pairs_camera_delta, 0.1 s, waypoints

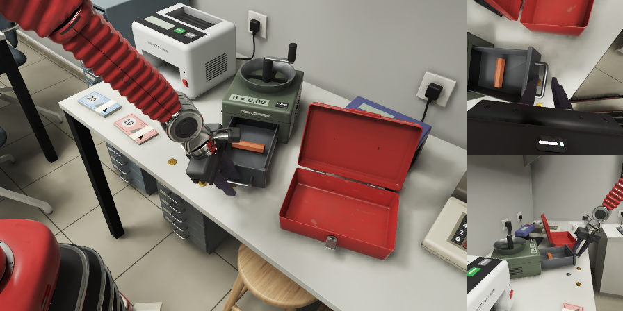R -4 68 927, 37 52 77, -25 85 -45, 34. Camera 1479, 0 -73 -68

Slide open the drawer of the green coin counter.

position x=-3 y=-28 z=-26 rotation rx=+0.1 ry=+0.1 rz=+0.1 grip=+1
